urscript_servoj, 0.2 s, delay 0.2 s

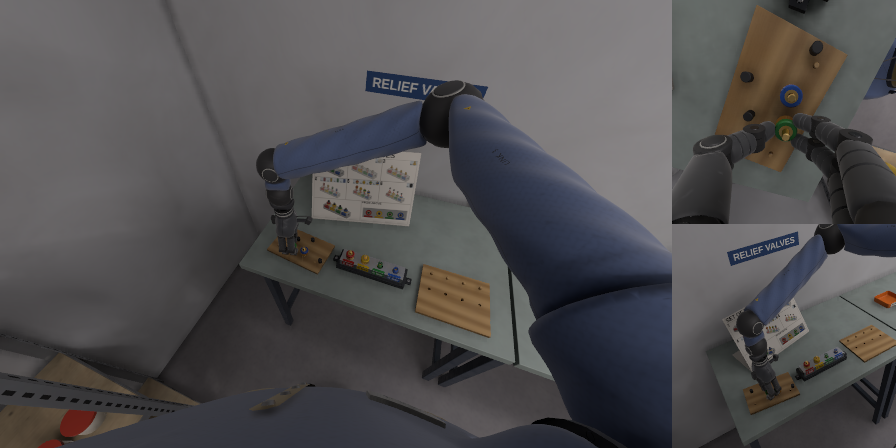R joints 88 -4 -113 89 -67 -2 2, 646 234 62, 1 0 -100, -100 -2 -1, 20, tips 0 -22 177, 15 21 178, -15 20 179. Torso joints 862. Base. Camera 135 8 823, 63 8 -77, 12 -99 0
servoj([1.5416, -0.0718, -1.9660, 1.5526, -1.1774, -0.0377, 0.0391])
rq_move(221)
set_thumb([0.000, -0.022, 0.177])
set_index([0.015, 0.021, 0.178])
set_middle([-0.015, 0.020, 0.179])
set_torso([0.862])
set_base([0.000, 0.000, 0.0000])

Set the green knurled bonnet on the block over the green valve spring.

servoj([1.6410, 0.0107, -1.9884, 1.7449, -1.1716, -0.0206, -0.2215])
rq_move(247)
set_thumb([0.000, -0.013, 0.173])
set_index([0.015, 0.014, 0.176])
set_middle([-0.015, 0.012, 0.176])
set_torso([0.869])
set_base([0.000, 0.000, 0.0001])
